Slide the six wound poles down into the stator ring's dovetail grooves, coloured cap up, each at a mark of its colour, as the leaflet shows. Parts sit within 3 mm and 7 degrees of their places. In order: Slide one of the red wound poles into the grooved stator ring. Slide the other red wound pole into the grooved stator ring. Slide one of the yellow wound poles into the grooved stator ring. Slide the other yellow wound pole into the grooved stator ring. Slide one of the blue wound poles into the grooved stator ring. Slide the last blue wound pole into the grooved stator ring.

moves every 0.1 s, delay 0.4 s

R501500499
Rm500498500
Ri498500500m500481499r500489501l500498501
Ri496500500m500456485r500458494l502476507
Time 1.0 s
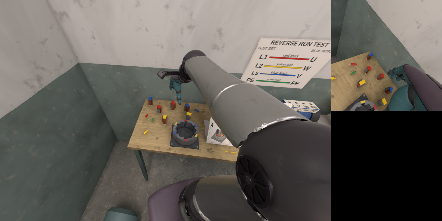C546 R508598368500600500475500597096t515488623i521606624m504606625r487607622l472604602e526532255

Ri495500500m502445462r502437467l506446496
Rm502459456r503450448l507439468
Ri498500500m502483469l505462455
Rl501489465
Rm500499494l500500486
Rt500501500i500499500m500500496r500501495l500501494
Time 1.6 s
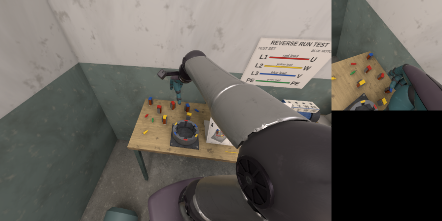C546 R508598368500600500475500597080t515488623i517606624m504561609r488562613l474576609e526532255

R501502503t500512501i500489501
R501507508t500514501i500488501
R501518519t500515501i500485501r500500499
R501530530501499499500t500513500i500486500
R502543543501499497500t500513500i500487500
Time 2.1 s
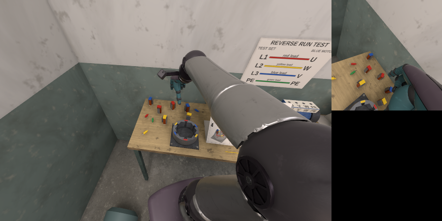C546 R508598368500600500475500597071t515488623i515605624m506543576r490540569l478538562e526532255

R502552552502498495500t500506500i500496500
R503558558502498494500t501520498i501482498m500500497r500500498l501501498
R502561561503498494500t500503500i500497500m500500499r500499500l501500500
R502562561503498493500t500502500i500496500
R502562561503498493500t499494501i499506501m500500502r500500501l500500501
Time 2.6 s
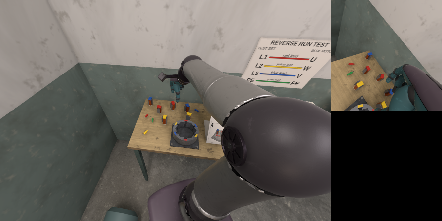C546 R508606376501600500474500597038t515510624i516582625m506544575r490540566l478539560e524532266

R502562561503498493500m500500501
R502562561503498493500
R502559558503498494500
R501554553503498495500
R501543543
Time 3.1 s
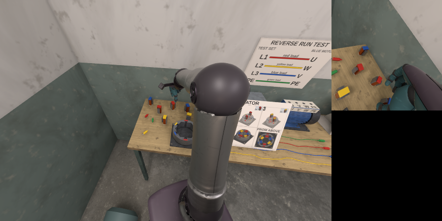C547 R510631401511599502471501596027t515518624i516575625m506544574r490540566l479539560e520538296

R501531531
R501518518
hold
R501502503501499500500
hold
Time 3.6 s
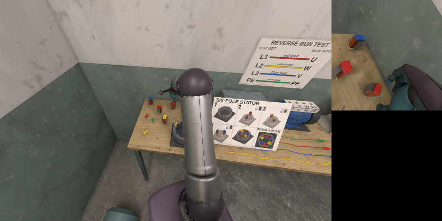C547 R511654424518598505469501595029t515516625i515577626m506544574r490540566l479539560e516555322

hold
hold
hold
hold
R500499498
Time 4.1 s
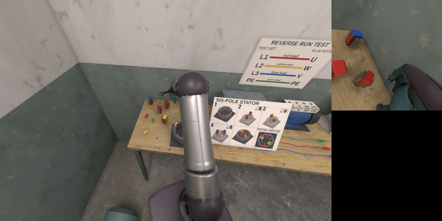C547 R511659429519598506468500595029t515516625i515577626m506544574r490540566l479539560e516559327

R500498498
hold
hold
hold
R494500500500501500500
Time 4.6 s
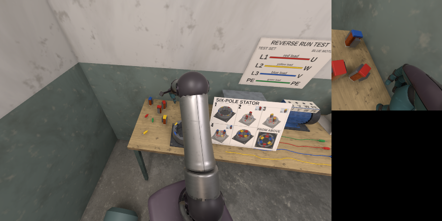C547 R511659429519598506468500595029t515516625i515577626m506544574r490540566l479539560e517559327

R484500501
R467500503500502500500
R454500504
R454500504500502500500
R465500502
R481499501
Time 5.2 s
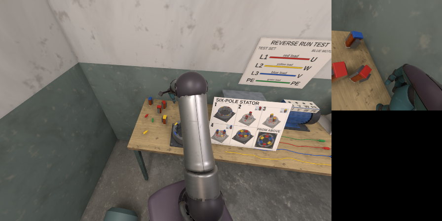C547 R509659429519598506468500595029t515516625i515577626m506544574r490540566l479539560e515559327

R492499500
hold
hold
hold
R500503499
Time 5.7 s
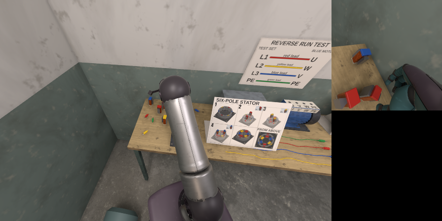C547 R494659431519598506470500596029t515516625i515577626m506544574r490540566l479539560e503562326

R500507499
R501513499
R501517500t500507500i500495500
R501517500
R501515499i500494500
R501509499t500506500i500494500
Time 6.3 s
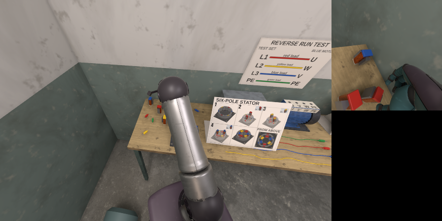C547 R493661431519598505471500596029t515516625i515577626m506544574r490540566l479539560e502563327

R501505499t500505500i500494500
Rt500505500i500494500
Rt500502499i500498499
Rt501509498i501492498m500500499r500500499l500500499
R501501499t501515496i501486496m500500497r500500497l500500497
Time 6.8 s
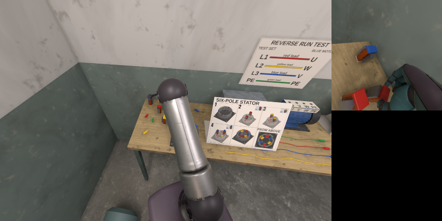C547 R493667431519598506471500596018t515524625i515570626m506544574r490540566l479539560e502566329

Rt502519495i502483495
Rm500500497r500500497l501500497
Rm500500497r500500497l501501498
Rm500500497r500500497l501501498
R501496500m500500497r500500497l500500498
R501490500500499500500
R501476499501496500500m500500497r500500497l500500498
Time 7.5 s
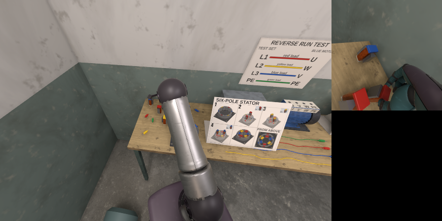C547 R493667431519598506471500596014t515526624i515567625m506544571r490540563l479539556e501566329

R501457497501491500500
R505441490501486500500t501518495m500500497l500501498
R512431480500482500500r499501498
R520434468500477500500
R528443457500473501500m500501499r500501499l500501499
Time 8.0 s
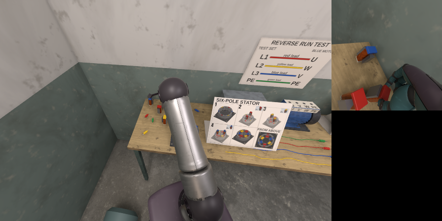C547 R493664430519598506468500595015t515526624i515567625m506544566r491540559l479540553e503565328

R534459448500469501500
R540475440500467501500m500501499r500502499e567477460
R543491434500466500500e563484461
R546504431500465500500e558491463
R546513432500466500500
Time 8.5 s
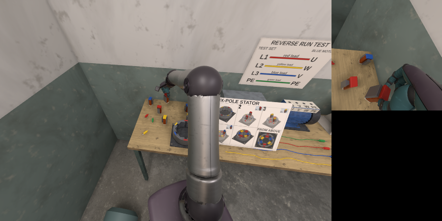C547 R500640420516598512442500582015t515526624i515567625m506544563r490541557l478541551e521550317

R546518435499467501500
R542520441499471501500
R537521448499474501500
R529518459499480501500
R519514472499486501500
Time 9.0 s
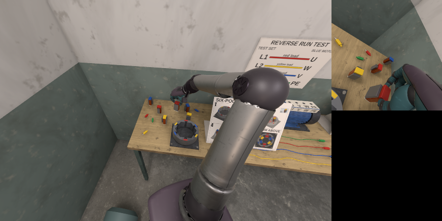C547 R517639394510598518411501546015t515526624i515567625m506545563r490543556l478542551e546543301

R511509483499492501500
hold
hold
hold
hold
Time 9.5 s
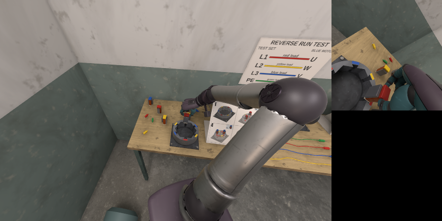C547 R529646377504598520401500517015t515526624i515567625m506545563r490543556l478542551e559545293

hold
R500500499500499500500
R500503498500498500500
R501505499t500518495i503483495
R501506499
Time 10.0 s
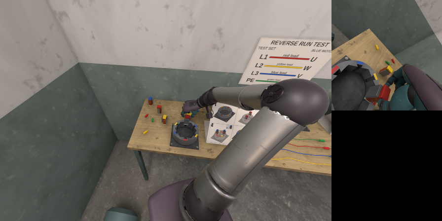C547 R530648376503598519401500515015t515526624i515567625m506545563r490543556l478542551e561545293

R500506500500499499500
R500506499
R500506499
R500505499500500500500
R500505499
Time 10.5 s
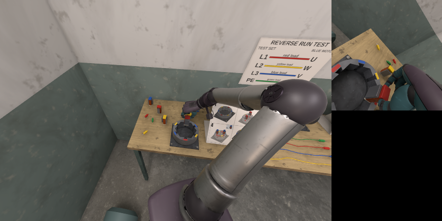C547 R530650376502598519401500513015t514526624i516567625m506545563r490543556l478542551e562546294

R500505499
R500506499
R500506499
R500506499
R500506499
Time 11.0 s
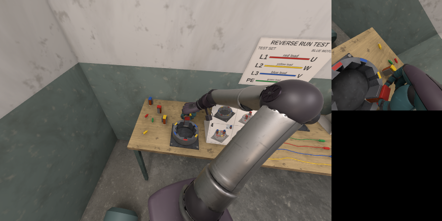C547 R530653376503598519401500512015t514526624i516567625m506545563r490543556l478542551e563548296

R500506499
R500506499
R500506499
R500506499t502518495
R500507499
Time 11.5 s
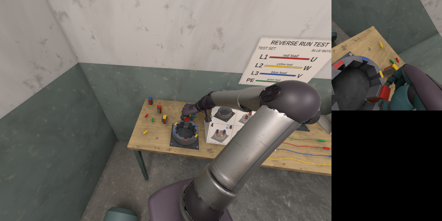C547 R530656376503598519401500513015t514526624i516567625m506545563r490543556l478542551e564549298

R500507499
R500506499
R500506498
R500506498
R500506498
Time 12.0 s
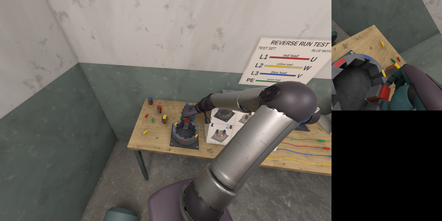C547 R530659376503598519401500513015t514526624i516568625m506545563r490543556l478542551e565550299

R500506499
R500507499
R500506499
R500504499t503518495
hold
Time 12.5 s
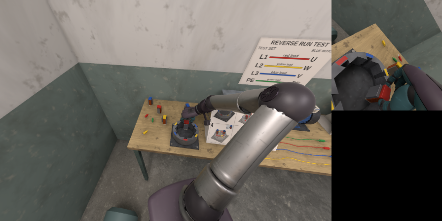C547 R530662376503598519401500513015t515526624i516568625m506545563r490543556l478542551e567552301

R500500498
hold
hold
hold
R500499499t501509498i500491498
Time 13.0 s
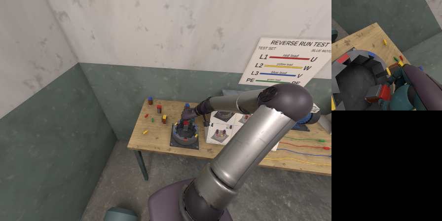C547 R530664376503598519401500513015t515526624i516568625m506545563r490543556l478542551e568553302

Rt501500500i500499500
R500498499t500498500i500502500
Rt500496500i501504500
Rt500493500i501506500m500499503r500499502l500499501
Ri500505500m500499507r500497503l500499503
Rt500497500i499502500m500498507r500498506l500499503
Rm500500507r500499504l501498506
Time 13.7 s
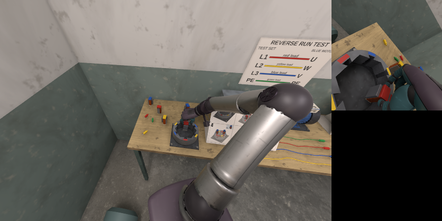C547 R530664376503598519401500512018t515524625i515570626m506545563r490543556l478542551e568553302

R500496499m500500505r500500503l500500503
R500489499r500500502l500500503
R495479503500501500500t500497500i500503500r500500502l500500502
R488469510499502500500m500500501r500500502
R477466519497503501500r500500502
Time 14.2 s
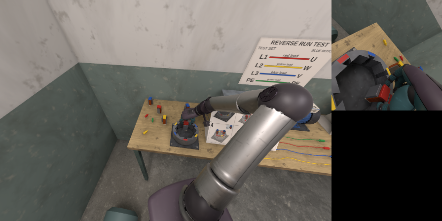C547 R530664376503598519401500512025t515519624i515575626m506543572r490540561l478539556e567553302

R468470529496503501500r500500502l501500501
R458480538494504501500
R451490545493504501500
R446498549493505501500
R443505551493505502500
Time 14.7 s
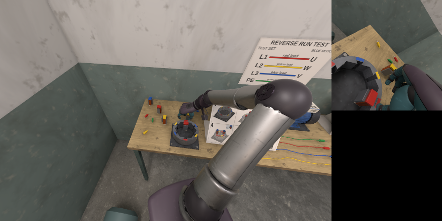C547 R526654380503598517401500515029t515516624i515578626m506543574r490540565l478539559e563550301

R443510551494505502500
R445514550494505502500
R450515545495505501500
R456515540496504501500
R465512530
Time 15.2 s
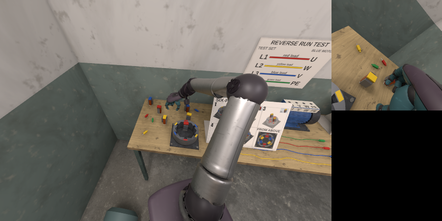C547 R505652399502600507402500521029t515516624i515578626m506543574r490540566l479539559e553555317

R476509521499502501500
R486505511
hold
hold
hold
